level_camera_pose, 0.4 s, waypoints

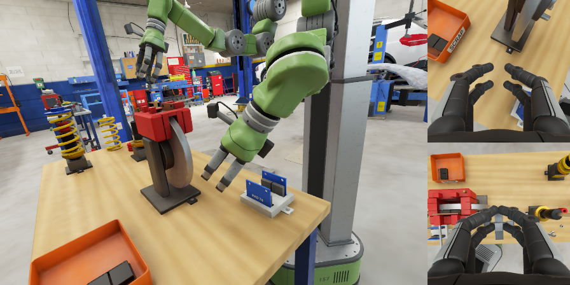R -226 -18 690, -33 91 -26, -62 0 78, 0, tips 19 -7 146, 18 6 146, -18 14 146, -18 -14 146. L -14 205 381, -53 80 30, 43 -5 90, 18, tips 18 17 147, 18 -17 147, -18 -17 147, -18 17 146. Base. Camera 331, -4 32 95, 99 11 0
R444495423467591474438500578000t500500500i500500500m500500500r500500500 L496551345447580530543495590018t500500500i500500500m500500500r500500500 B500500500

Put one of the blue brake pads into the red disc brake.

Rt500502499i500497499m500495499r500505499 L518552359466585541577500564018m500501500r500499500
